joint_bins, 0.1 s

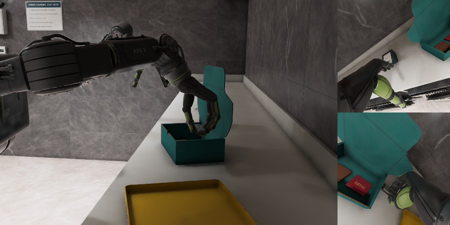R joints 103 32 -94 81 75 -69 46, 620 -135 112, -1 -1 -100, 99 12 -1, 17, tips 15 31 124, 21 64 125, 4 63 125, -13 61 122, -28 61 109. L joints 82 58 -49 106 69 -97 38, 504 300 177, 0 0 -100, -100 0 0, 96, tips 15 12 123, 21 -106 124, 4 -106 125, -13 -107 122, -28 -104 102. Torso joints 287. Base. Camera 472 -983 319, 8 98 -19, 100 -8 1

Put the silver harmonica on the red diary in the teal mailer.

128 116 127 123 127 127 135 7 128 128 128 128 128 128 128 128 128 128 128 128 128 128 128 128 128 128 128 128 128 128 255 128 128 128 128 128 128 128 128 128 128 128 128 128 128 128 128 128 128 128
